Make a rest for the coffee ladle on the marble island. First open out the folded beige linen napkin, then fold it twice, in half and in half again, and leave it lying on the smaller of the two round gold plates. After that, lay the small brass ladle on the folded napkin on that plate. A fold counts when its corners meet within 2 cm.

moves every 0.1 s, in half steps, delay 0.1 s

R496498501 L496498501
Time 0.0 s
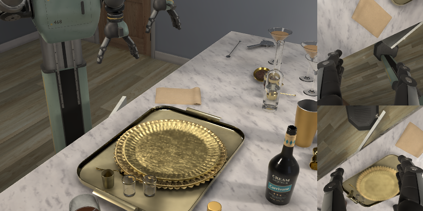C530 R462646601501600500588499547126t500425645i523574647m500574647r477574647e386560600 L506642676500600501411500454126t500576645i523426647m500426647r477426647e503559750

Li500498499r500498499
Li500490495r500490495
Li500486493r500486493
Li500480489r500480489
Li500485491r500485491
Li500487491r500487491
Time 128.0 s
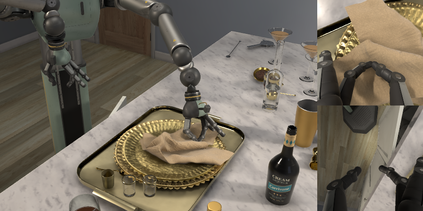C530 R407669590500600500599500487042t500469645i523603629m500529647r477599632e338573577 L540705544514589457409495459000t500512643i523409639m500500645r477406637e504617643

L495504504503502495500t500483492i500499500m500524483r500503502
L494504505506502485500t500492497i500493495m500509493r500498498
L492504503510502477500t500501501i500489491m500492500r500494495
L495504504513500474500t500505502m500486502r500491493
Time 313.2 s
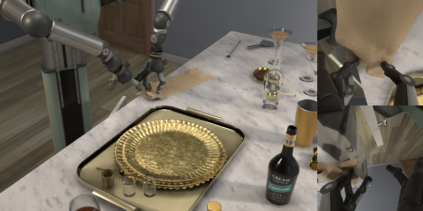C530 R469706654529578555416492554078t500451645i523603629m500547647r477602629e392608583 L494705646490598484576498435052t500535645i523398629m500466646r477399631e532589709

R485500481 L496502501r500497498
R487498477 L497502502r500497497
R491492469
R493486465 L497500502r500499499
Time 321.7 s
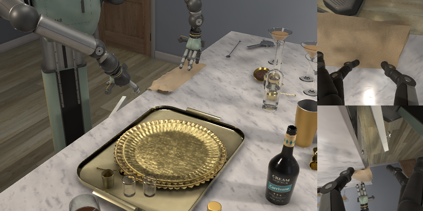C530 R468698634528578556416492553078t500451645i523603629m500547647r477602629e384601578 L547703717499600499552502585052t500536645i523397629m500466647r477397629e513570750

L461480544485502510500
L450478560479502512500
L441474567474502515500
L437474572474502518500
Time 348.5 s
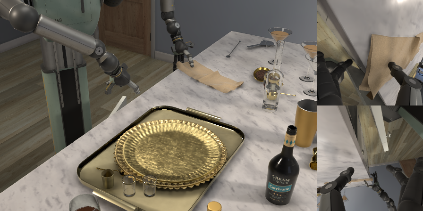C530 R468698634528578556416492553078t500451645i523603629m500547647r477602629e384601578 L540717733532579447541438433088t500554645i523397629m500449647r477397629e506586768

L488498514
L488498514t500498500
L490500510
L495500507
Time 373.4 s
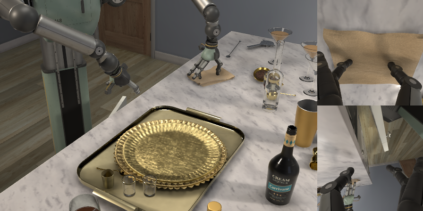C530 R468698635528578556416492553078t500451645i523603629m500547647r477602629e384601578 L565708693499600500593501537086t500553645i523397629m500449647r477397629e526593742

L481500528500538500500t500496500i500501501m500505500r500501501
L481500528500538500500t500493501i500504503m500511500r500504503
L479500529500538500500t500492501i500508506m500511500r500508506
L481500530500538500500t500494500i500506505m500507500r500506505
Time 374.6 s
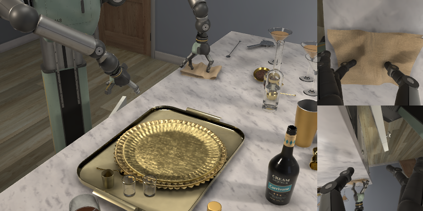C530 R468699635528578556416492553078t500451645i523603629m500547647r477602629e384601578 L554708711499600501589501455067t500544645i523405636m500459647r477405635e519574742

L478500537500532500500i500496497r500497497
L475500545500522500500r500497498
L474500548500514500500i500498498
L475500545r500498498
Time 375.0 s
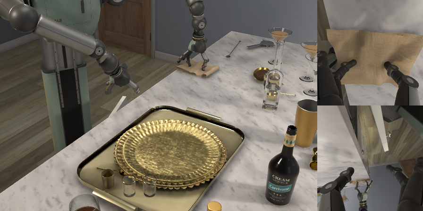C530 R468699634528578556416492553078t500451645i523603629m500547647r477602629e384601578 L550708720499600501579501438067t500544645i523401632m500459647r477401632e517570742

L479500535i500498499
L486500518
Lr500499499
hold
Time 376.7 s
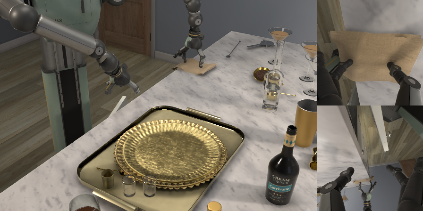C530 R468698635528578556416492553078t500451645i523603629m500547647r477602629e384601578 L547706725499600501578501437084t500552645i523397629m500450647r477397628e515567743

hold
hold
L498480501t500496500m500502500
L496462501500498500500t500494500m500504500
L494468502500486500500m500504500
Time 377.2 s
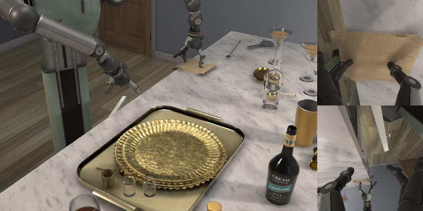C530 R469699635528578556416492553078t500451645i523603629m500547647r477602629e384601578 L547704725499600501578501437082t500551645i523397629m500451647r477397629e513564743

L494484502500470500500m500504500
L495488504499450498500m500505500
L494486505499432498500
L492484506500422500500t500498500m500504500
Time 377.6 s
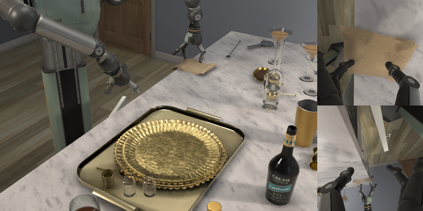C530 R468699634528578556416492553078t500451645i523603629m500547647r477602629e384601578 L546700726499600500592501462073t500547645i523397629m500456647r477397629e510563746

L491484505500420500500t500497500
L491484505497420500500
L491484507496418501500t500497500
L487486510493420501500t500499500i500500501m500504500
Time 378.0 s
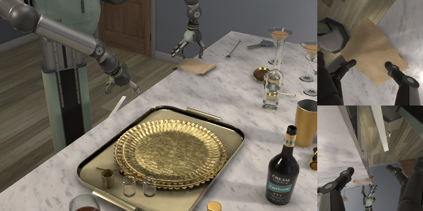C530 R468699634528578556416492553078t500451645i523603629m500547647r477602629e384601578 L545697727500600499598500521068t500545645i523397629m500459647r477397629e506562752

L486490511490420500500t500494499i500504503m500512498r500502502
L485492510486420498500t500500499i500501500m500501500r500501500
L484492512482420496500t500499500i500499499m500496500
L481494515481422495500i500496496r500498498
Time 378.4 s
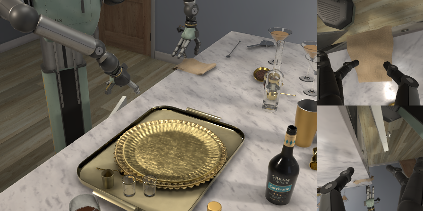C530 R469699635528578556416492553078t500451645i523603629m500547647r477602629e384601578 L543695729504599491568504573060t500542645i523402633m500464646r477400631e498562760

L480494513479422496500r500498498
L480496513478422497500i500496496
L480498513476422496500i500496496
L477502516472424497500i500496496
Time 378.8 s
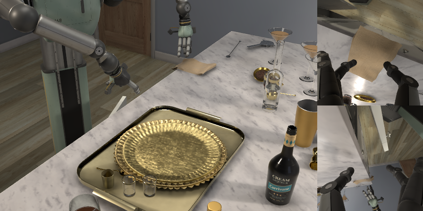C530 R468698635528578556416492553078t500451645i523603629m500547647r477602629e384601578 L539695731516597480516517597065t500542645i523401632m500459646r477402633e487563770

L474504518466426496500r500497498
L470512521459432497500e450520540
L469516522458438498500r500496496e473512521
L480510516473462498500i500496496e493504508
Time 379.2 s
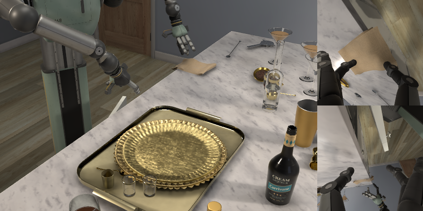C530 R468698635528578556416492553078t500451645i523603629m500547647r477602629e384601578 L534697735532589468465543583065t500542645i523402633m500459646r477400631e477567779

L494502505490488497500e501502502
hold
L497498500i500496496
L494498502497496500500
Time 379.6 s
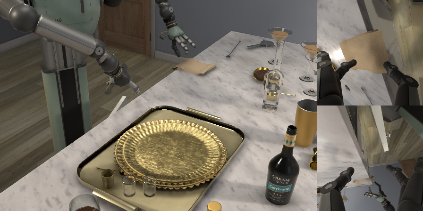C530 R469699634528578556416492553078t500451645i523603629m500547647r477602629e384601578 L533698736537586464457550575065t500542645i523402633m500459646r477398629e477567779

L483508511482478496500e499514508
L472516517465460494500e504528515
L474514518466460496500i500496496e507532515
L481510515476472496500e507528512
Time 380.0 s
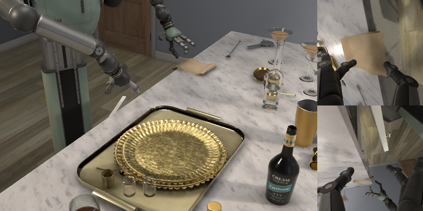C530 R468698635528578556416492553078t500451645i523603629m500547647r477602629e384601578 L529700738546579459445562556065t500542645i523402633m500459646r477398629e477572781

L489506506488486497500e506518508
L496500501e502508503
Li500496496e502500499
L496498501500500500500
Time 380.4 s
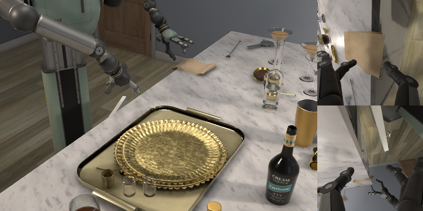C530 R469699634528578556416492553078t500451645i523603629m500547647r477602629e384601578 L528701739551574457441567546065t500542645i523402633m500459646r477398629e477574782

L497500500
L502514499e526514497
L505532496i500496496e548530493
L508542491500498500500e548542496
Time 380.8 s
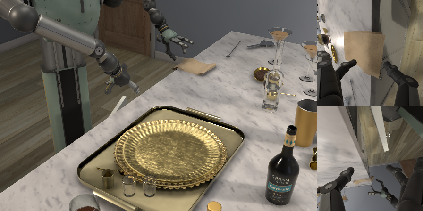C530 R468698635528578556416493553078t500451645i523603629m500547647r477602629e384601578 L529703739551574457441567545065t500542645i523403634m500459646r477398629e482577782

L513544487
L514536489
L513526490i500496497
L508512494500500500500
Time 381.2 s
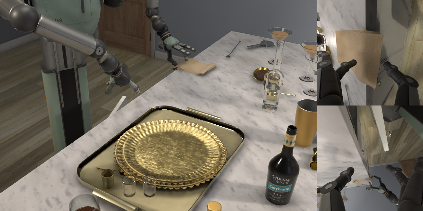C530 R469699635528578556416492553078t500451645i523603629m500547647r477602629e384601578 L532712736552574458440567545065t500542645i523403634m500459646r477398629e488585782

hold
Li500496496
L496498501
Li500496497
L498502501i500497498
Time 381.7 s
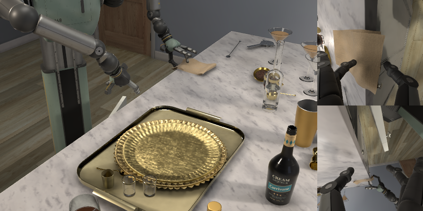C530 R468698634528578556416492553078t500451645i523603629m500547647r477602629e384601578 L533713736551575457440567545065t500542645i523401632m500459646r477398629e489586782

L498506501499500498500i500497497
L498508501
L497508500i500498498
L497508500
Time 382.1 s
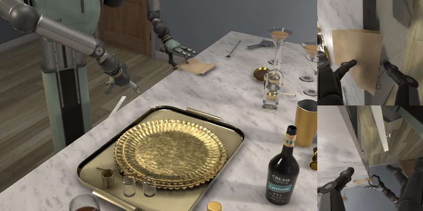C530 R468699635528578556416492553078t500451645i523603629m500547647r477602629e384601578 L533715736552574457441567544065t500542645i523400631m500459646r477398629e490588782

L497508500
hold
L498498501
hold
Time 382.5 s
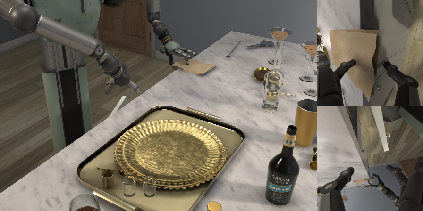C530 R468698635528578556416492553078t500451645i523603629m500547647r477602629e384601578 L533716736552574457441567544067t500542645i523399631m500458646r477398629e490589782

Lm500502501
hold
Lm500502500
hold
Lm500503500
hold
L500500497
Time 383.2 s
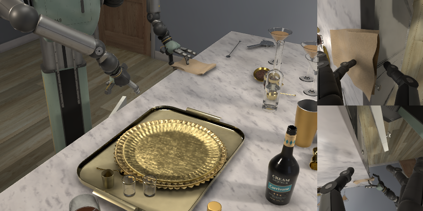C530 R468699635528578556416492553078t500451645i523603629m500547647r477602629e384601578 L533716736552574457441567544066t500542645i523399631m500459647r477398629e490589782

L503500498501500502500
L506500495
L506500495
L506500495m500503500
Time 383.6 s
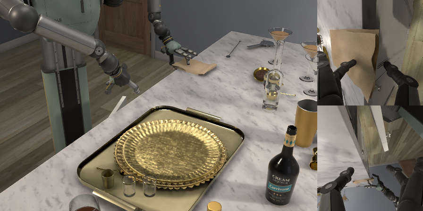C530 R468698635528578556416492553078t500451645i523603629m500547647r477602629e384601578 L534716734551574457441567545066t500542645i523399631m500459647r477398629e491589781

L503500498
hold
hold
L498494501t500499500i500499499m500503500
L498488501500502500500t500496500m500505500
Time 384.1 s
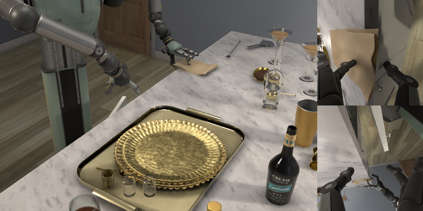C530 R468699635528578556416492553078t500451645i523603629m500547647r477602629e384601578 L535716734551574457441567545065t500542645i523399631m500459647r477398629e491589781

L497488502496506498500t500492500m500508500
L497492502492508493500t500489500i500498498m500509500
L497494505489512493500t500488500m500511500
L498490507490516490500t500488500m500511500e455520530
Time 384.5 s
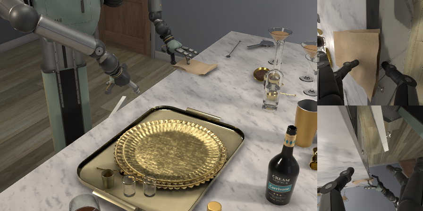C530 R468699634528578556416492553078t500451645i523603629m500547647r477602629e384601578 L535714734551571452444570545049t500535645i523400631m500468647r477398629e490589782

L498490507487516490500e389542562
L492494506481520489500t500493499i500498498m500509498r500501502e386558559
L491494507480524488500t500499500i500497497m500501500r500499500e417564537
L495496507480526488500t500497500m500502500e437562524
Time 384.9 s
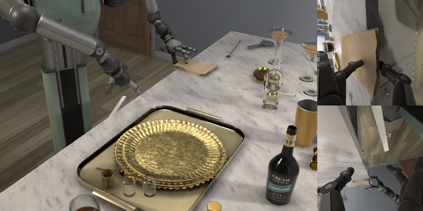C530 R468698635528578556416493553078t500451645i523603629m500547647r477602629e384601578 L534713735549561437457579543028t500525645i523400632m500479646r477397629e469600793

L499500506479526486500t500494498i500498498m500508498r500501501e453566514
L499500506479526486500t500486495i500501500m500520492r500504504e469566509
L498500504479526486500t500499500i500497497m500499500r500501500e480566503
L497498505479526486500i500497498m500493503r500499499e493564498
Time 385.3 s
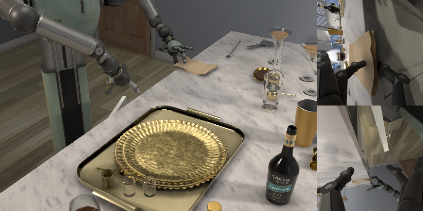C530 R469698634528578556416492553078t500451645i523603629m500547647r477602629e384601578 L534712736540545420474589537009t500517643i523403634m500490642r477399631e461614795

L497500505480524485500i500497498e501562494
L498498504482524486500i500496496e504560492
L500498503483522488500i500497497
L500498503485518491500i500496496
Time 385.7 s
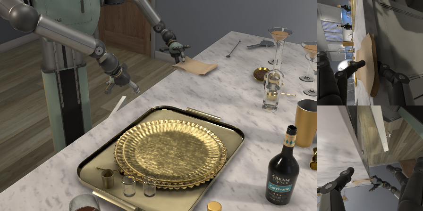C530 R468699635528578556416492553078t500451645i523603629m500547647r477602629e384601578 L534712736528528408489596526023t500521645i523401633m500480646r477397629e461627794

L497500502489512493500i500496496
L497498500495506497500
hold
hold
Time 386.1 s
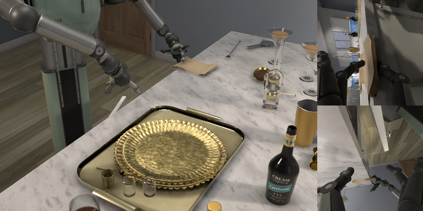C530 R469699635528578556416492553078t500451645i523603629m500547647r477602629e384601578 L534712736522521405495598520023t500521645i523402633m500480646r477397629e463630793

L497498502
Lt500499500m500501500
Lt500496500m500505500
L498498501499500498500
Lt500496500m500505500
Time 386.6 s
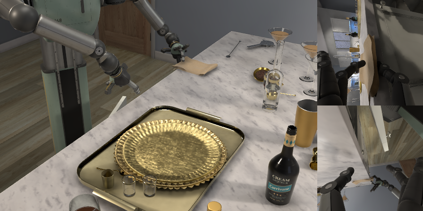C530 R468698635528578556416492553078t500451645i523603629m500547647r477602629e384601578 L534712737522521405495598520018t500519645i523402633m500484646r477397629e463630793

Lt500496500m500505500
L499498498t500496500m500505500
Lt500496500m500505500
Lt500496500m500505500
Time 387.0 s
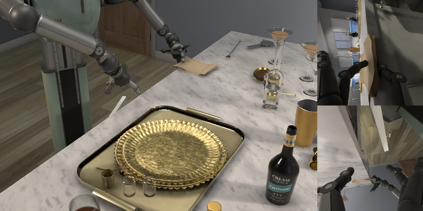C530 R468698635528578556416492553078t500451645i523603629m500547647r477602629e384601578 L534712736522521405495598520008t500515645i523402633m500489647r477397629e463631793

Lt500496500m500505500
Lt500496500m500505500
Lt500495500m500505500
Lt500495500m500506499
Lt500494500m500508499
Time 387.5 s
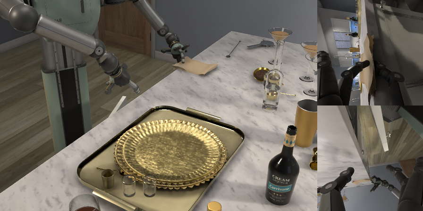C530 R468698635528578556416492553078t500451645i523603629m500547647r477602629e384601578 L534712737522521405495598520002t500512646i523402633m500492649r477397629e463631793

Lt500493499m500504498
Lt500492499
Lt500492496i500496497m500513494r500501501
Lt500485492i500499499m500526487r500504504
Lt500478487i500502502m500537478r500506505
Lt500477487i500506505m500538476r500507506
